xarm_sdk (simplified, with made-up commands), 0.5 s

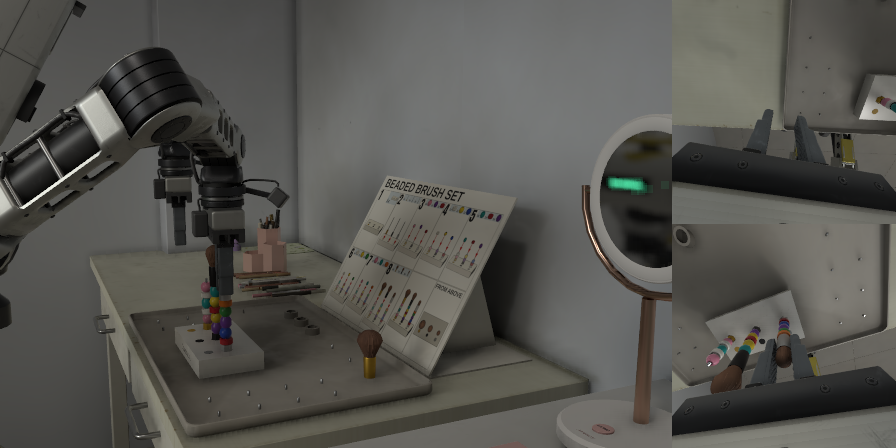R 387 -63 888, 0 0 -100, -1 -100 0, 18. L 353 266 907, 0 0 -100, -7 -100 0, 30. Base. Camera 227 -1116 1147, 30 94 -16, 95 -30 0
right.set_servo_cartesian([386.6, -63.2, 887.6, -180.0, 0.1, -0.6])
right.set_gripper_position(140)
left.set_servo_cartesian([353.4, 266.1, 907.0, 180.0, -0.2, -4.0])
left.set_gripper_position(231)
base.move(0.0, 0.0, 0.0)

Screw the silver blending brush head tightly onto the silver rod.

right.set_servo_cartesian([386.6, -63.1, 888.5, -179.8, 0.1, -59.9])
right.set_gripper_position(0)
left.set_servo_cartesian([353.3, 266.1, 907.1, 180.0, -0.3, -4.0])
base.move(-0.3, 0.0, 0.0)
